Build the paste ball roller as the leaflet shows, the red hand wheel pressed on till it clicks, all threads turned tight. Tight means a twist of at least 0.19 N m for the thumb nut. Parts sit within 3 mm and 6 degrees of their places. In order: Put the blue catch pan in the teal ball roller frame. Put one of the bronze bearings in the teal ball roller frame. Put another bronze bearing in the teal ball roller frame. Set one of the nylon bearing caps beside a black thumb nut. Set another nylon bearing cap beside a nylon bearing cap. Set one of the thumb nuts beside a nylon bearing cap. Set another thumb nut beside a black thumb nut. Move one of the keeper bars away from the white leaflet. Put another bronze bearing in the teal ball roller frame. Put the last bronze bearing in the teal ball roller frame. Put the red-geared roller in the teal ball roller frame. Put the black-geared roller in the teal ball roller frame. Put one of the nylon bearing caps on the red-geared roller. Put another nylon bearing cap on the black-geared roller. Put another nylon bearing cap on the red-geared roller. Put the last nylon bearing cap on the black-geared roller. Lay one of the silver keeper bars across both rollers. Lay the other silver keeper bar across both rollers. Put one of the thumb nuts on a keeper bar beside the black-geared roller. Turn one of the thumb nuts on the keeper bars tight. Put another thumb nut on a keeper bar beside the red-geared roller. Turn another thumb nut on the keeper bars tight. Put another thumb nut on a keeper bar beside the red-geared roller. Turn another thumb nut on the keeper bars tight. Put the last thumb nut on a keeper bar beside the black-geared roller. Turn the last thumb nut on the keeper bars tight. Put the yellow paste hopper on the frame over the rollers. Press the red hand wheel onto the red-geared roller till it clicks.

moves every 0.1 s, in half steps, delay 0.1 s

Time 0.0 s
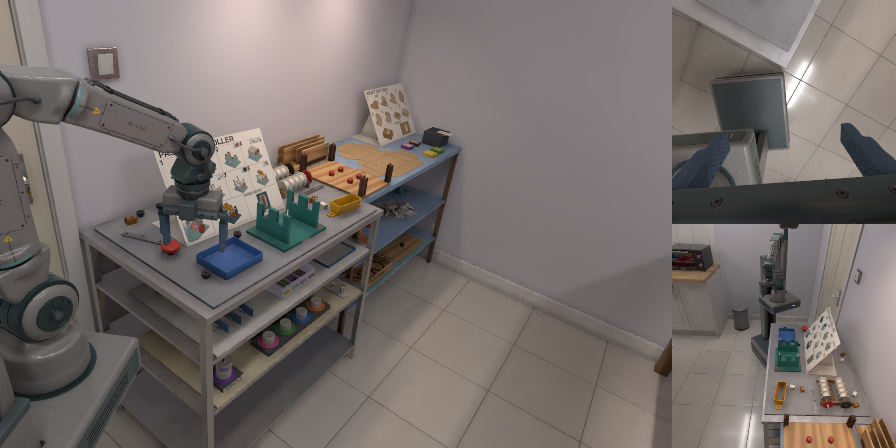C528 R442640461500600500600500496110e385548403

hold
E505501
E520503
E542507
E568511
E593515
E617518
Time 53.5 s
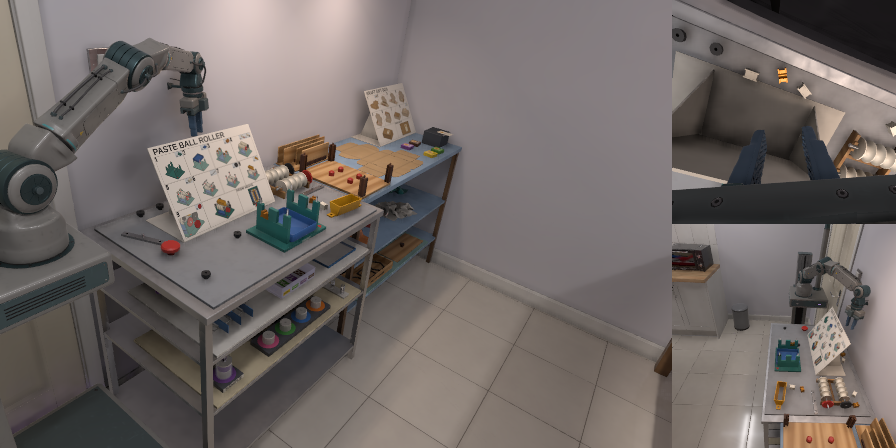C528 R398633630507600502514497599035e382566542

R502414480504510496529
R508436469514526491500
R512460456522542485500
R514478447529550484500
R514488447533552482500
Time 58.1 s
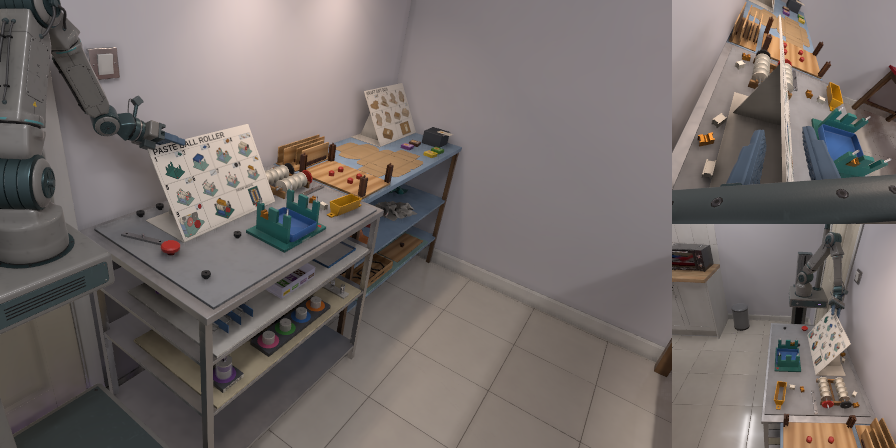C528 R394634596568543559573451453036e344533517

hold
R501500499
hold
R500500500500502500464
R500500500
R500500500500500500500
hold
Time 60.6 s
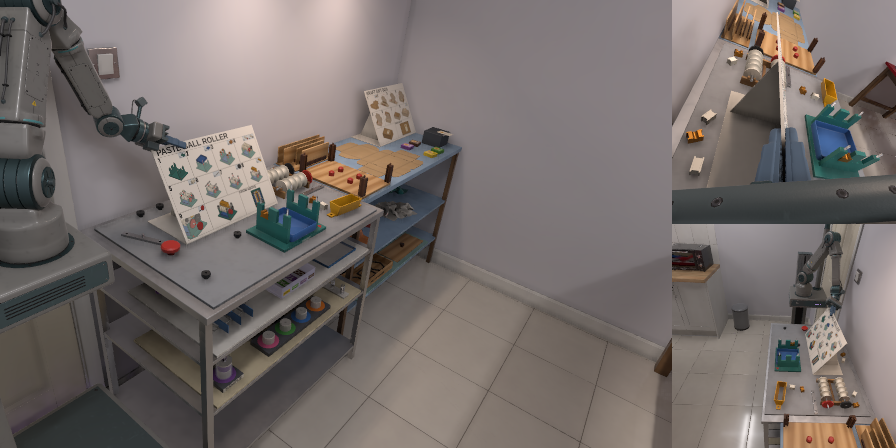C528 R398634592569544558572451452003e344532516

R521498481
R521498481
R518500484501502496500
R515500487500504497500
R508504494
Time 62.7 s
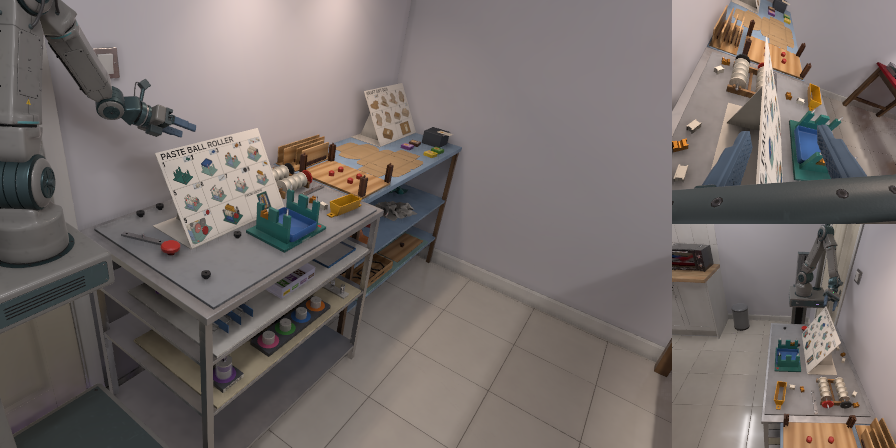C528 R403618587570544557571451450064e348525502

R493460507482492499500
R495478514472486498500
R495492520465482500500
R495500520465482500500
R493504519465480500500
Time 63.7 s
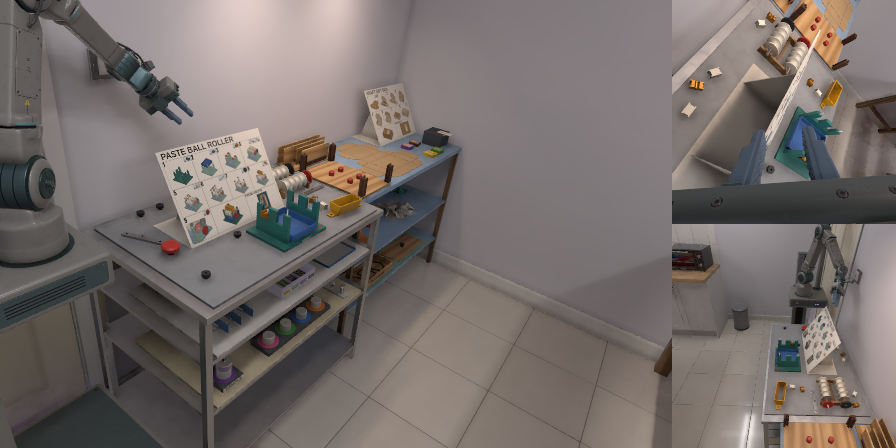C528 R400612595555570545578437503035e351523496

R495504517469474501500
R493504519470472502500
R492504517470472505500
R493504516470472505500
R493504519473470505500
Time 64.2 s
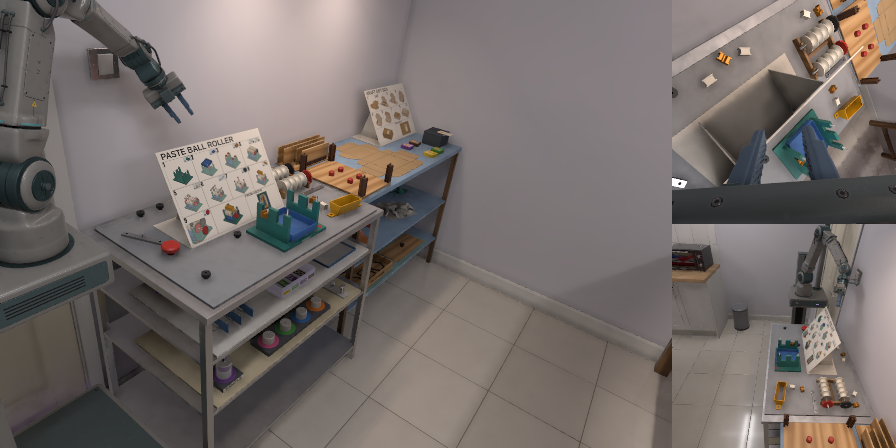C528 R398613600543583536575445538035e356525501

R492504520473470505500
R492504520475470506500
R492506523473470508500
R492506526475468509500
R491508530476466511500
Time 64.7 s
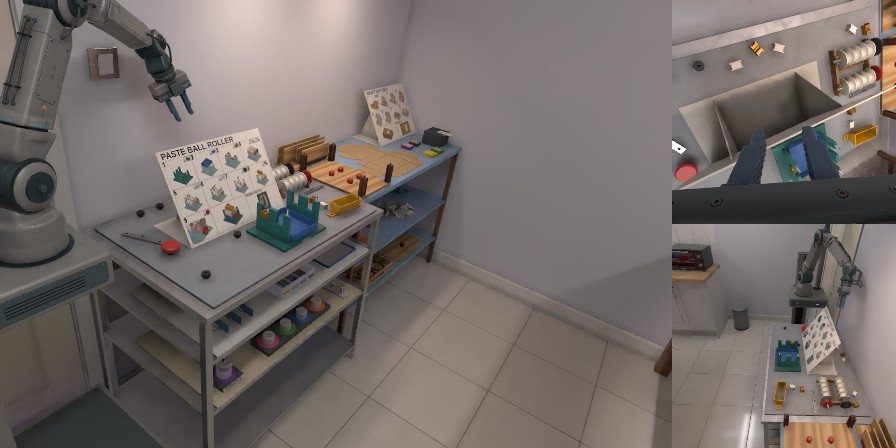C528 R396614605530592524563462568035e363529509

R490512537475460512500
R488516544473456513500
R487522554474454516500
R487526560475452518500
R489538561478454518500
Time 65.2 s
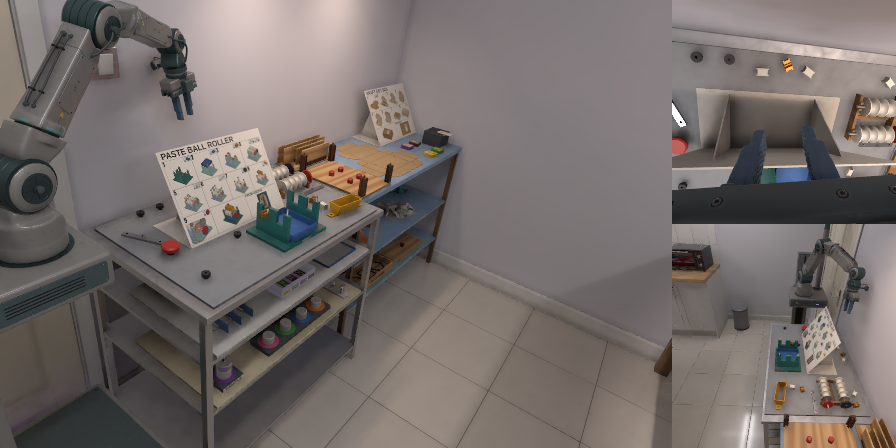C528 R393618616511599510536487592035e372540523

R490550557483460517500
R496564543490474513500
R501574528495486506500
R505580518
R506582517500498500500
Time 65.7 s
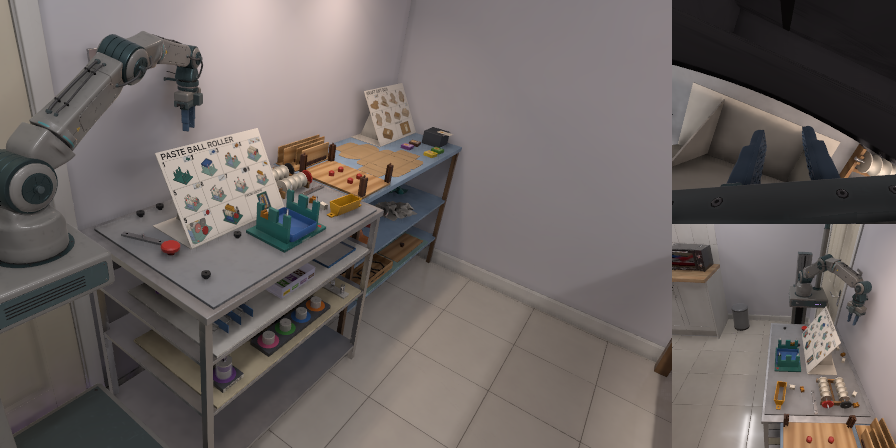C528 R392633628499600499511501599035e379562541

R507582513
R507582513
R506582511
R505582510
R503578506
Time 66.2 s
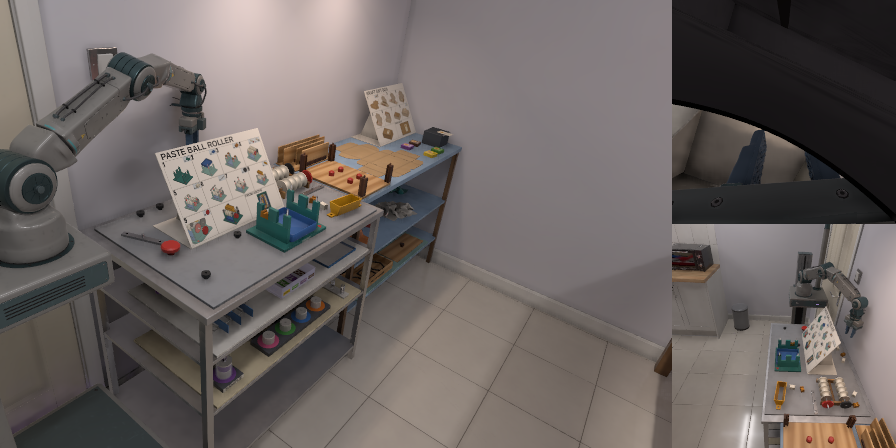C528 R394655631499600499511501599035e381573547

R503576503
R501574501
R501574501
R500574500
R500574500
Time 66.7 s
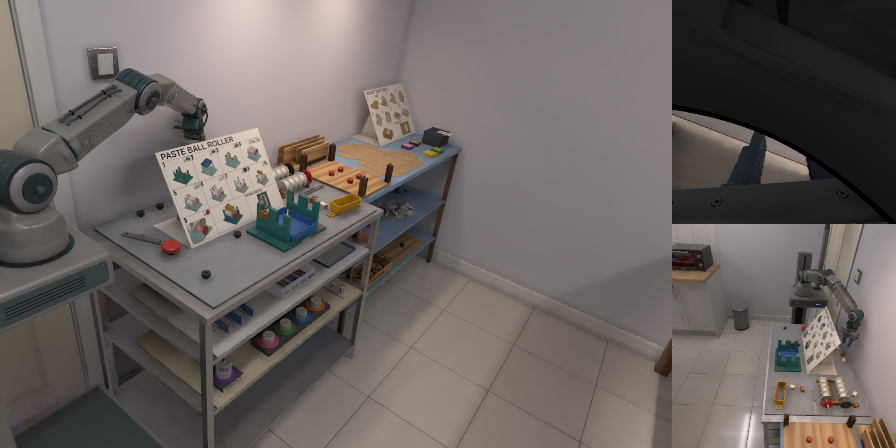C528 R394675632499600499511501599035e382583551

R500566500
R500554500
R500530500
R500512500
hold
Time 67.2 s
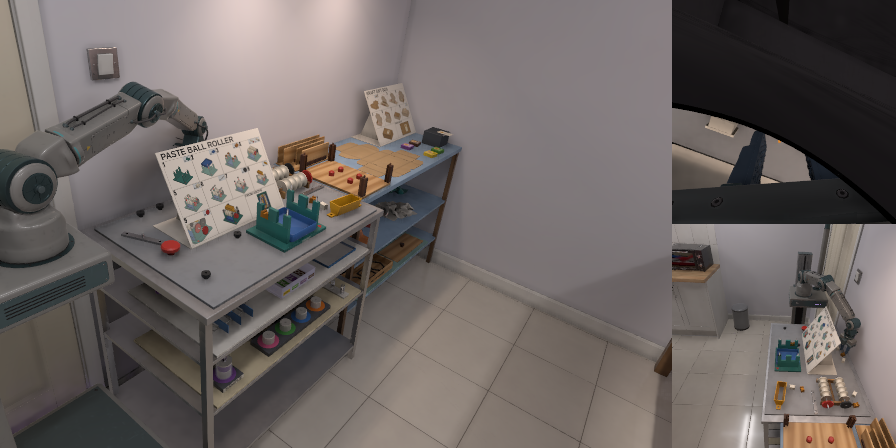C528 R394688632499600499511501599035e383592553

hold
R500520500
R499538501500502500500
R499544501
R500532500
R501518499
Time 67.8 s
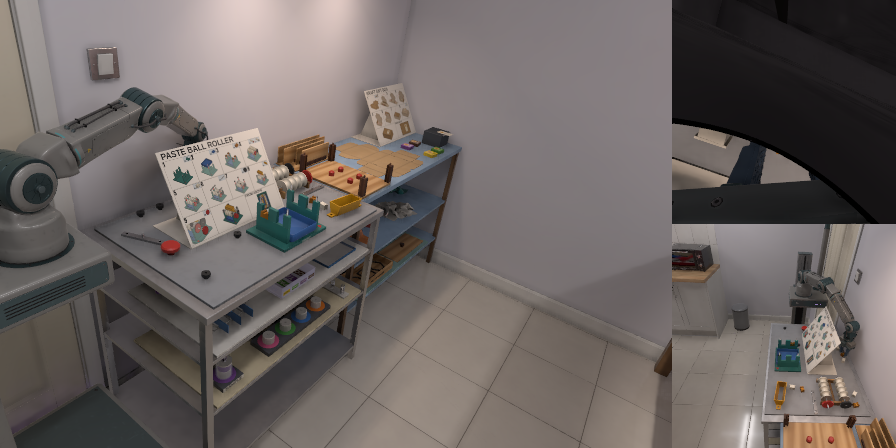C528 R394694632499600499512501599035e382597554

hold
hold
R500498500500500500465
hold
R500500500
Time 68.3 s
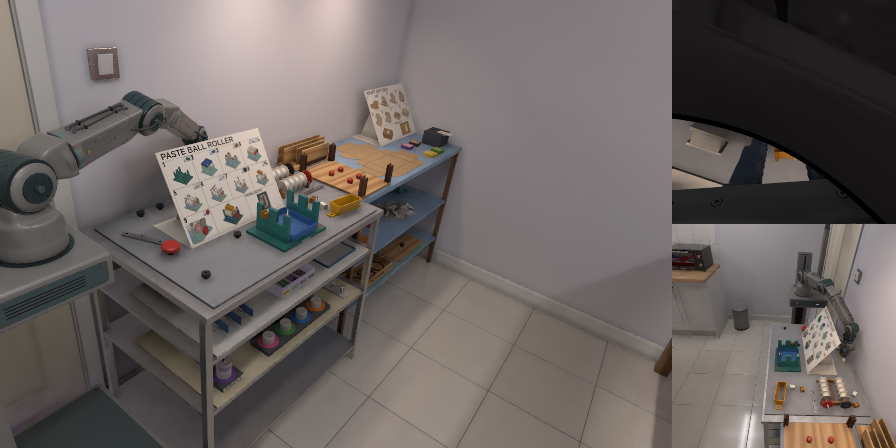C528 R394696632499600499512501599018e382599555

hold
R500498500
R500486500
R500470500
R500462500
R499464499
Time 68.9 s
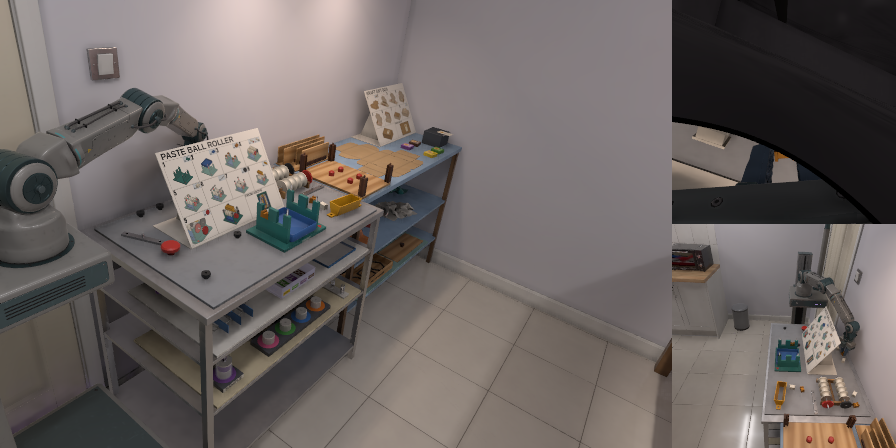C528 R394692632500600499512501599019e382596554

R500478500
R500490500
hold
hold
R500474500
R500446500
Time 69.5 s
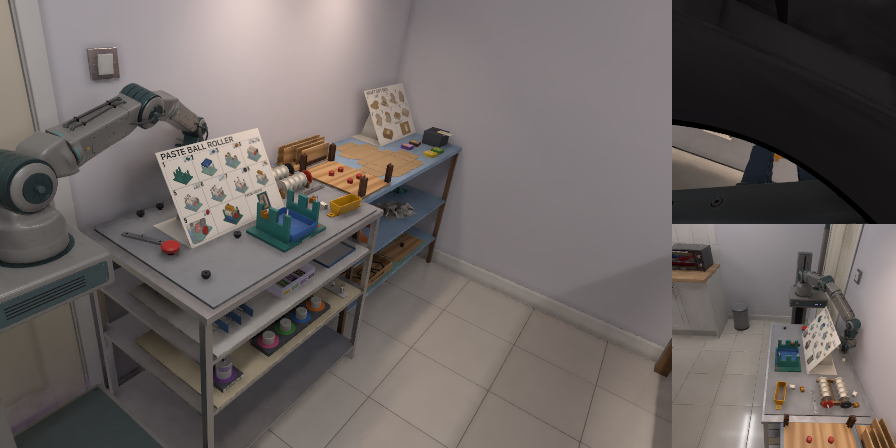C528 R394689632499600499512501599019e382593554

R503414500
R501398499
R503388500
R503388500
R503388500
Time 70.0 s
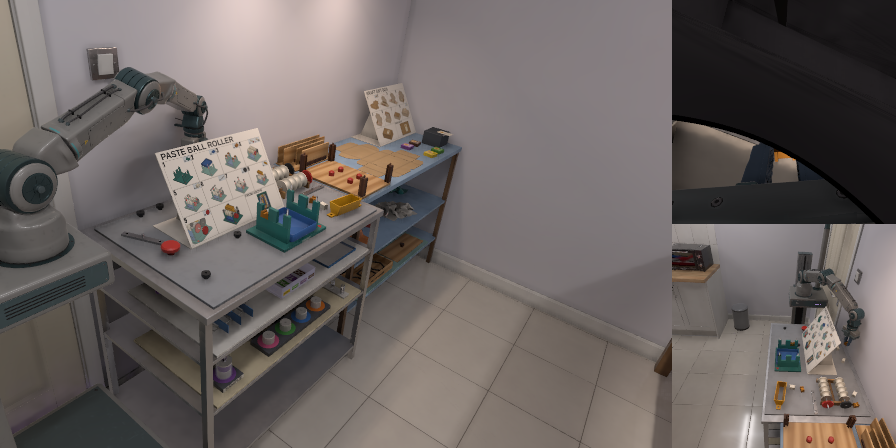C528 R394668632500600499512501599019e382581550

R503388500
R501388501
R503390500
R508392494
R518394487501502501500
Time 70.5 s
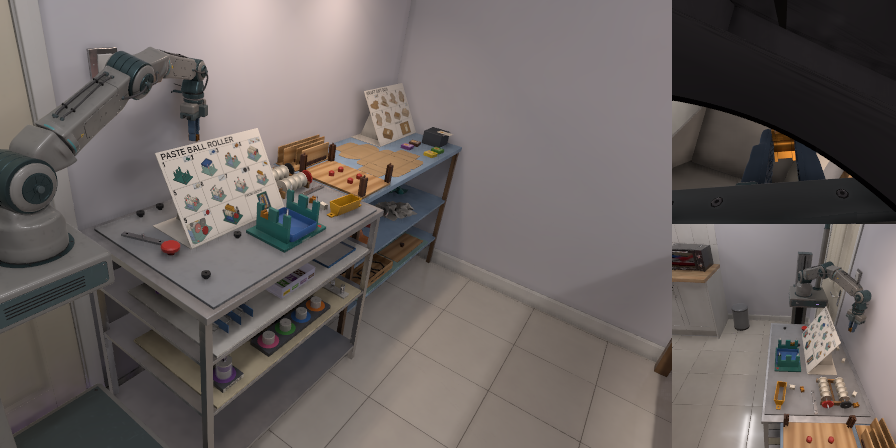C528 R395639632500600499512501599019e380572547

R540412469503506500500
R561436450503508500500
R576468434504510501500
R582492428504512501500
R583506427504512501500
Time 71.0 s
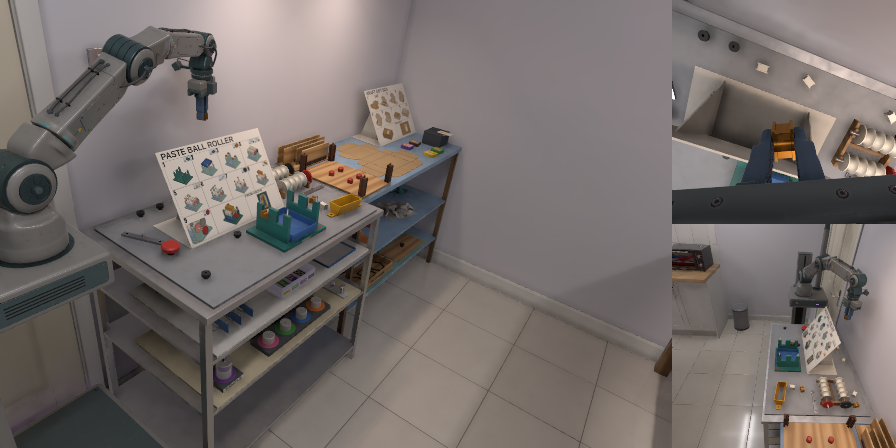C528 R406619623499600502517498598019e385559537

R583512427504510501500
R584516428504512501500
R586518430503512500500
R584524434500512500500
R583530435500512500500
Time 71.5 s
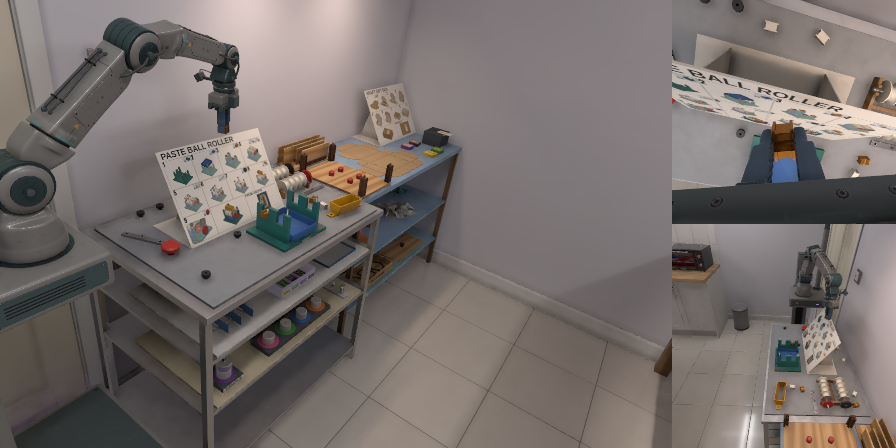C528 R428623604499600506528495596019e394549522

R585536437500514500500e530500474
R586538438500514500500e531506479
R583544441499512501500
R582550445497512500500
R582554445496514502500
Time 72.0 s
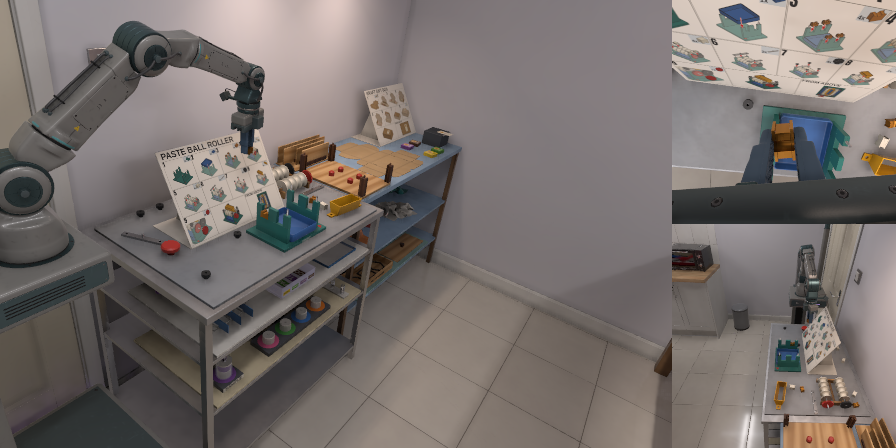C528 R450632588499600506538495592019e403550515

R582556448494514500500
R582558448496514499500
R579558451496514499500
R574564451496514499500
R565572454497514500500
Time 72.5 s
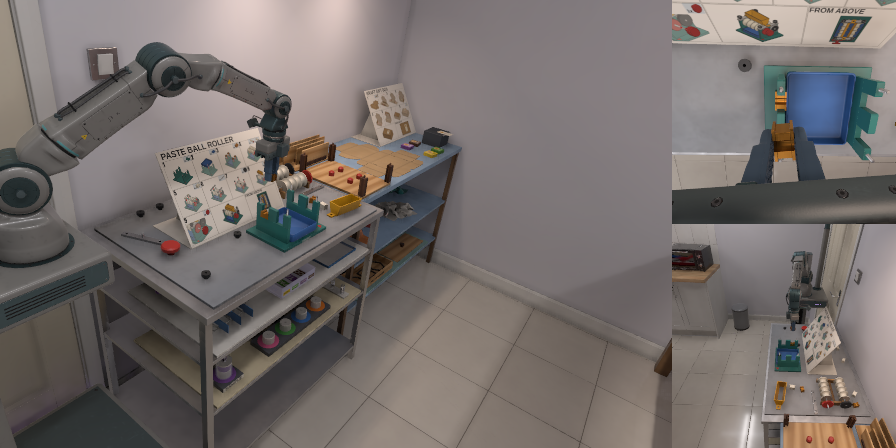C528 R471647575499600502550499587019e414560513

R539578468497512500500
R514576480499510499500
R498556493
R496530499
R499512501
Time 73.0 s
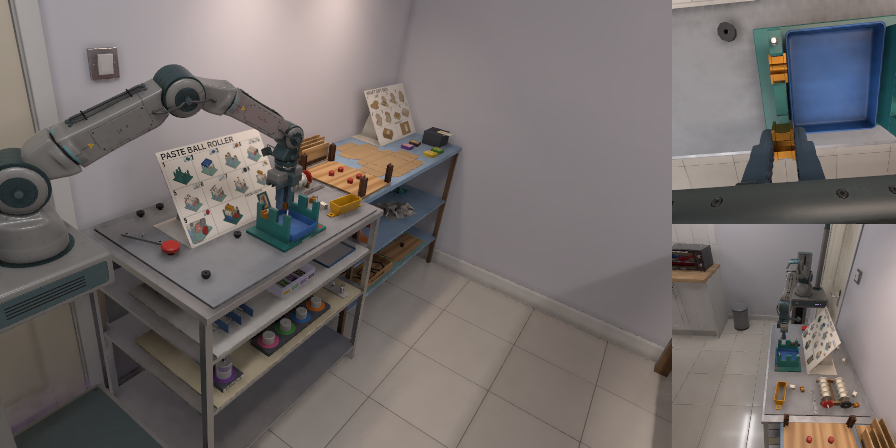C528 R480666567499600500558501582019e421570513

R500506500
hold
hold
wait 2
R497502500
R497506500
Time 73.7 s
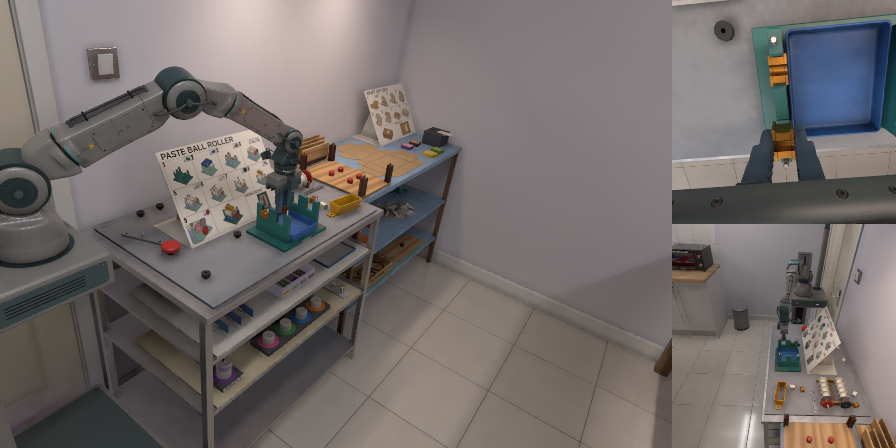C528 R479667567499600500557501582019e422571514

R500510500
R500512500
R500512500
R500510500
R500510500
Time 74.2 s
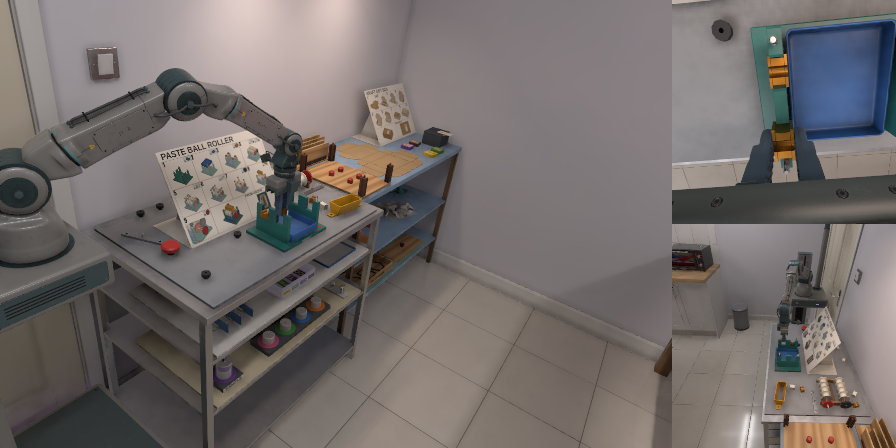C528 R479670567499600500557501582019e422572514

R500512500
R499512499
R499510499
R500510500
R500512500
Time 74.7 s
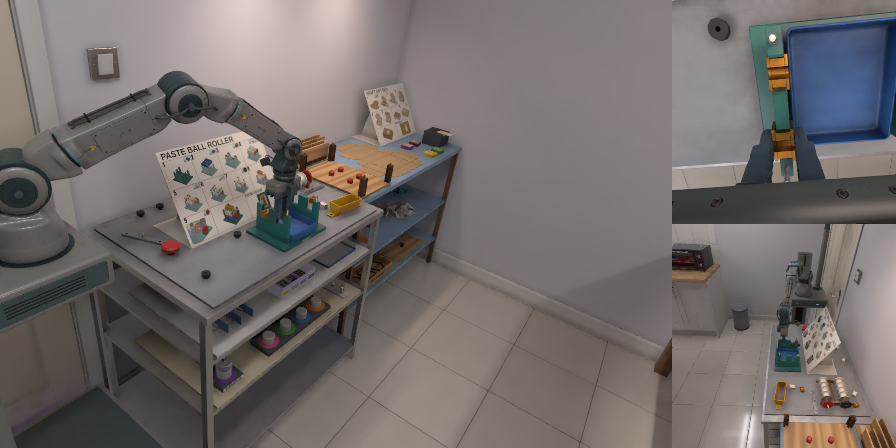C528 R479673567499600500557501582019e423573514

R500512500
R500512500
R500512500
R500510500
R500510500
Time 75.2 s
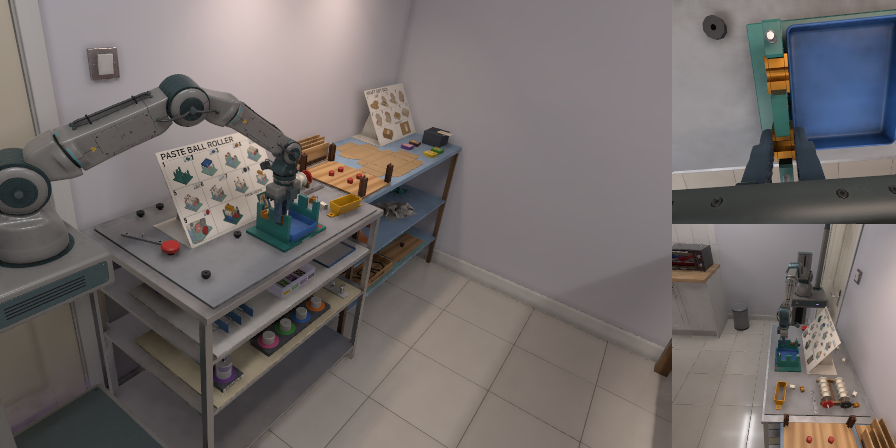C528 R479676567499600500557501582019e423575515

R500510500
R500512500
R500508500
hold
hold
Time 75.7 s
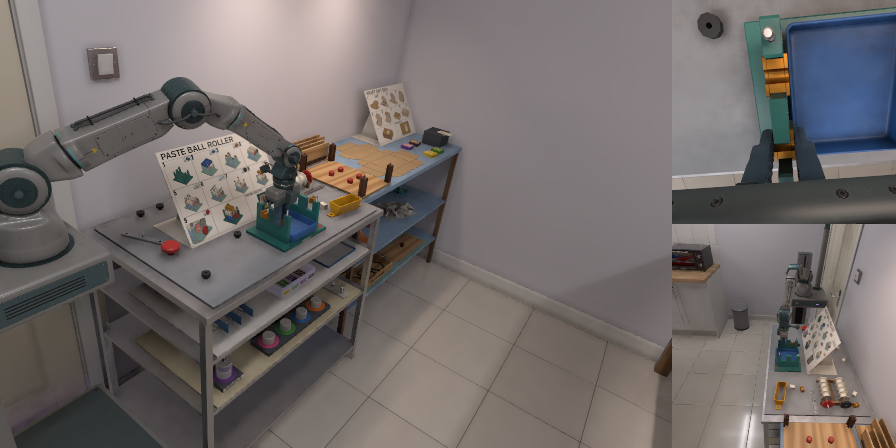C528 R479679567499600500557501582019e424577515

R500502500500500500510
hold
hold
hold
R499486499
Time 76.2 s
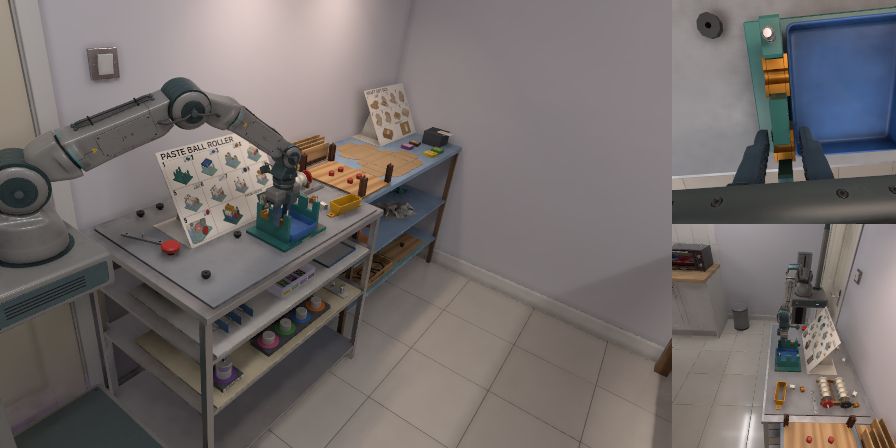C528 R479679567499600500557501582029e424577515

R500462500
R500432500500506500500
R497410500500514500500
R489400509503524500500
R475398523504532498500
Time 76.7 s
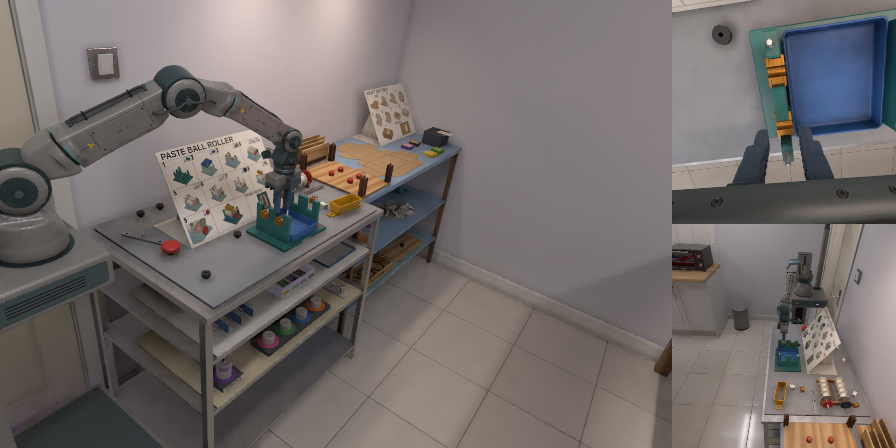C528 R479664567499600500563500578029e421570514

R460406539504534498515
R448418552504534498500
R441426560504534498500
R440428564506532497500
R438430563507532498500
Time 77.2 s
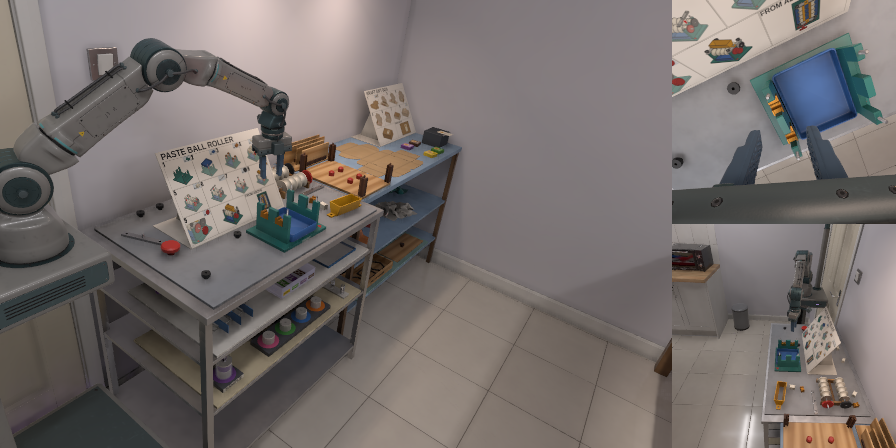C528 R467642579502600505583496555044e410557515

R438432563506534500500
R435434563506536500500
R434436564506536500500
R430440563507540501500
R425444561507544501500
